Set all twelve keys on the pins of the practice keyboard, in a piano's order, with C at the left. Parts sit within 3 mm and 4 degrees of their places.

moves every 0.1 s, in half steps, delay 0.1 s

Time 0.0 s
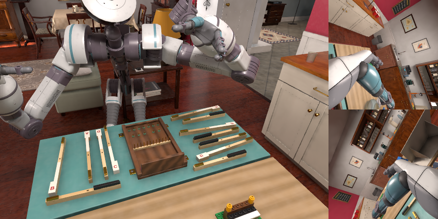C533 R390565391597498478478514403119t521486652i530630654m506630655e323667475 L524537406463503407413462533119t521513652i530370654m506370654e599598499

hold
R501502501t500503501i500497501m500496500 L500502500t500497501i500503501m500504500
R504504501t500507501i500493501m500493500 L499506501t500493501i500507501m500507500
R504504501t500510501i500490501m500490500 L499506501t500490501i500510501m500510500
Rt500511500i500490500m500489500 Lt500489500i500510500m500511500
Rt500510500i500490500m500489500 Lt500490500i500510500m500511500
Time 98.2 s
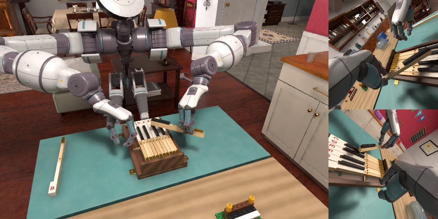C533 R459634407505595471596487476021t521537653i530578655m506579655e326566462 L521625418506596472554521582007t522455654i531429656m506428655e607566545

R428502512502552486500 L400500461511542494500e452470402
R432502511504552484500 L400502461513542495500e446480400
R435502510504552484500 L400504461514544494500e442494398
R437502512501552484500 L401508462514544494500e435510394
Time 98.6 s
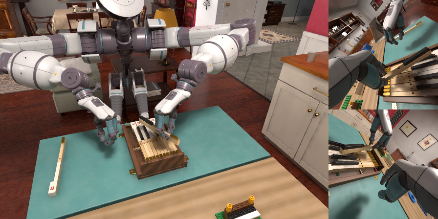C533 R444634410504596472578479441020t521537653i530578655m506579655e312571471 L499625410503598478578511562007t522455654i531429656m506428655e596560524

R440504512501552484500 L408514466513540495500e436520404
R441506510501552484500 L421516470510534498500
R444506510501552484500 L443516479506526500500
R447504510502552486500 L464516486503516500500e471512464
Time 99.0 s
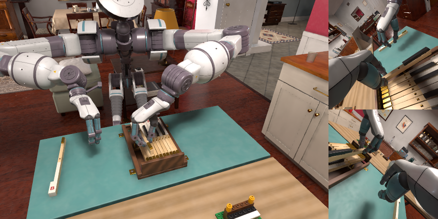C533 R429635413505595471543471414020t521537653i530578655m506579655e303579479 L479629403501599487593504537007t522455654i531429656m506428655e581565501

R451504511504552487500 L481512493500508500500e484502479
R451506511504552490500 L491508497500504500500e491504489
R452508510507552493500e510504490 L497508500500502500500
R456506508510554493500e518498481 L500506500
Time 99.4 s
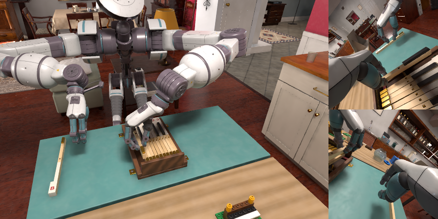C533 R418636415503596472505472404020t521537653i530578655m506579655e302581480 L477631403501599487594503533007t522455654i531429656m506428655e578566498

R459506505510554493500e525494477
R462510505510552495500e525498474
R465506505511552497500e532498469
R465508505514554497500e536500468
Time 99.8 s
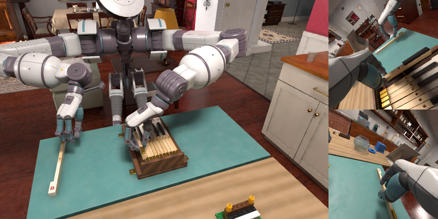C533 R409637417499598478466479408020t521537653i530578655m506579655e306581476 L477632403501599487594503533007t522455654i531429656m506428655e578566498

R468506505516554498500e536500468
R469508504514552500500e534496469
R472510504514552500500e533484471
R473508502514552500500e533464474
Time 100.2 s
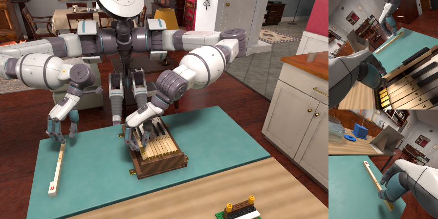C533 R402639418496599488433488427020t521537653i530578655m506579655e312580471 L477632403501599487594503533007t522455654i531429656m506428655e578566498

R475508504513552498500e536452476
R475510504511552500500e533450479
R479510502508550500500e532452481
R482510502506544500500e531452485 Le501498499
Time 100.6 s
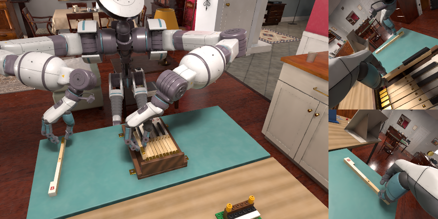C533 R397640419495600496412493453020t521537653i530578655m506579655e316573468 L477631403501599487594503533007t522455654i531429656m506428655e578566498

R489510503506532500500e524462489
R493506502503520500500e514478494
R497504500501512501500e514482494
R497504500501508501500e508482497
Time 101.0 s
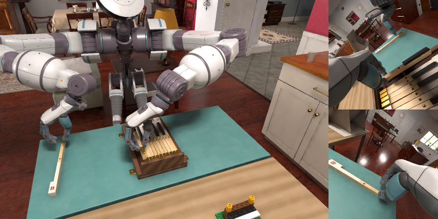C533 R394642419495600499404495472020t521537653i530578655m506579655e320565466 L477631402501599487594503533007t522455654i531429656m506428655e578565498

R500504500e507482498
Re506482500
R500500500
L500500500
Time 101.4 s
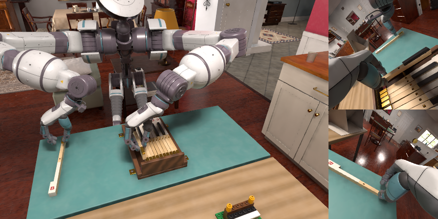C533 R394643419494600500403494475020t521537653i530578655m506579655e322561465 L477632402501599487594503533007t522455654i531429656m506428655e578565498

R500500500
hold
R500502500
R503512500506500503500e517494491 L504506501496498502500
R504522498510502507500e529488484 L508512500492496503500
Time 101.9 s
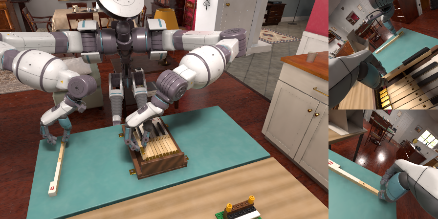C533 R394643419494600500403494475020t521537653i530578655m506579655e322561465 L477631402501599487594503533007t522455654i531429656m506428655e578565498

R504530498509500508500e533486482 L508516500492498503500
R504532498504500504500e524496487 L504518501493500502500
R501532499501500501500e511506491 L499516501
R499530501e505508494 L499518501499500499500
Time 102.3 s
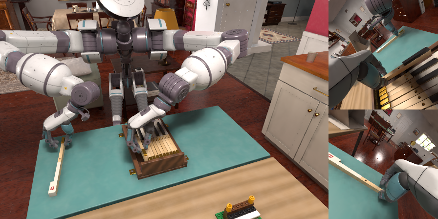C533 R395649419490599506404492475020t521537653i530578655m506579655e328560462 L478635402500598481594507534007t522455654i531429656m506428655e581567500

R499516501e503506497 L499516501497500497500
R500504500 L499516501496500499500
L500514503494500500500
L500516503496502499500
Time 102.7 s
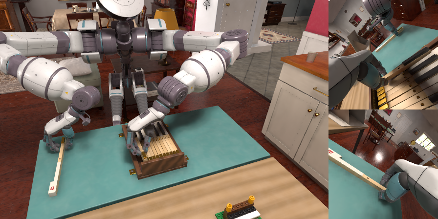C533 R394653419490599506404491475020t521537653i530578655m506579655e328561461 L478638402500598479594507534007t522455654i531429656m506428655e581568500

L499512501
L500510500499500499500
hold
L500502500t498496498m499501499
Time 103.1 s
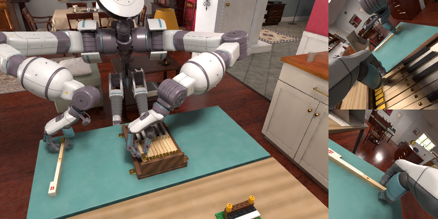C533 R394653419490599506404491475020t521537653i530578655m506579655e328561461 L478641403501597477594507533007t522455654i531429656m506428655e581569500

Lt498493497m499502499
Lt498490496m499503498
Rt501509500i500492500m500493500 Lt499485495m500504498
Rt501510500i500491500 Lt499481494
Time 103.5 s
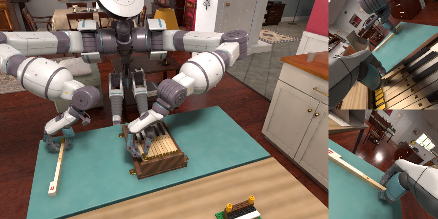C533 R394653419490599506404491475020t521537653i530578655m506579655e328561461 L478641403502597477594507533008t521457654i531430656m505428655e581569500

Ri500491499 Lt499477492m501504498
Rt500507499i500493498m500497499
Rt500510498i499491497m500496498
Rt500514496m500495497
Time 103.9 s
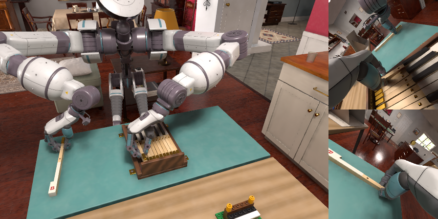C533 R394652419490599505404491475008t522543654i530572656m506573655e328561461 L478641403501597477594507533007t521455653i531429656m506427654e581569500

Rt501518494m500494497
Rt501520493m500493497
Rt501521493
hold
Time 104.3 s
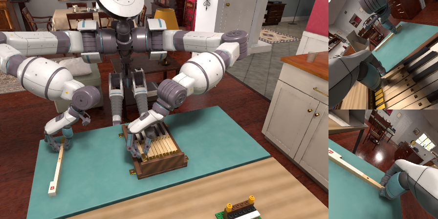C533 R394652419490599505404491475007t521545654i530572656m506573655e328561461 L478641403501597477594507533007t521455653i531429656m506427655e581569500

hold
R500482500 Lt498498500i500506498m500501500
R503462500500498500500 Lt500501500i500501500m500501500
R508452500499482499500 Li500499500m500499500
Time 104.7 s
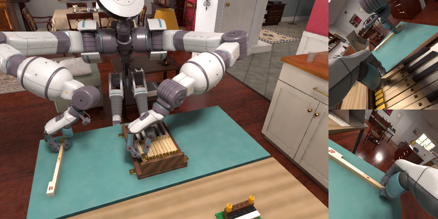C533 R394650419490599505404491474007t521546654i529573656m505573655e328559462 L478641402501597477594507533008t521456654i531429656m506427655e581569500

R514456500496464499500e481470520
R517464499493452499500e474472525 Lt500500499i500499500m500498500
R520470499490448499500e470480526 L500498500t500501500i500499500
R521476498489448498500e465490528 L500484500t500505500i500495500m500495500
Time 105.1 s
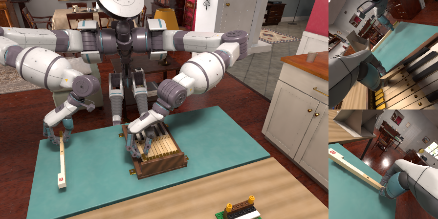C533 R397642419490599499414491449007t521546654i529573656m505573655e323554467 L478641403501597477594507533011t520457653i531426656m506425655e581569500

R524480498489448498500e464490529 L504466501t501506500i499492499m500494500
R527482498487448499500e461508527 L526452513497496500500t501504500i499495499m500496500
R527482498486446498500e451530531 L553448528494492500500i499499499m500500499
R528484499487446499500e450530533 L576456539493488502500m500502500
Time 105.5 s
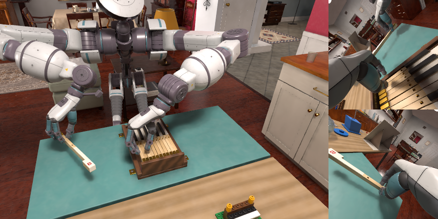C533 R403637418493599487440486422007t521546654i529573656m505573655e315555472 L481633404502597475593507535022t521462653i530420655m505420655e586565507

R530484498489448500500e451536531 L586466546493486502500
R532484495487448502500e456540530 L591472547493486502500m500501500
R534486493489446503500 L591476547493486502500
R537486493490446505500 L592480545496486502500
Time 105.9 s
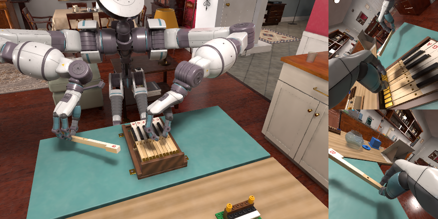C533 R409634417498598479470479407007t521546654i529573656m505573655e308561477 L498626412503595470590510542021t521463653i530421655m506422655e596563521

R539486493492446506500 L592480545497486500500e544510593
R541488492493448507500 L592482545499486499500e537510589
R542488490495448506500 L592484545500484500500e532510591
R544486489496446507500e488512513 L592486545501484499500
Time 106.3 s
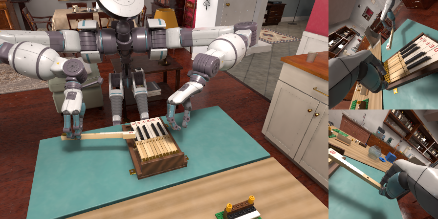C533 R418631415502596473509473404007t521546654i529573656m505573655e303562481 L518622422506594467585512551021t521463653i530421655m506422654e606566542

R546486489498446511500e494514503 L592486545503484497500
R549490489500446511500e504500496 L592486545503484494500
R553490487500446511500e515478490 L593486544503482494500
R553490487503448511500e521476484 L592490545503482494500
